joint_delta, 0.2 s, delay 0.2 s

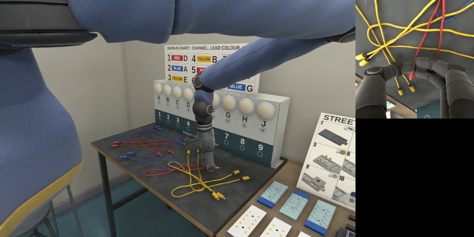R joints 93 55 -121 119 -68 -18 130, 600 -373 31, 4 -11 -99, 93 38 0, 1, tips 0 -12 158, 15 11 159, -15 12 161. Torso joints 778. Base. Camera -148 -495 511, 89 30 -33, 32 -95 -1

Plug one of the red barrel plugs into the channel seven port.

R516499507508485511478499t500504498i500499499m500494497 B500500500
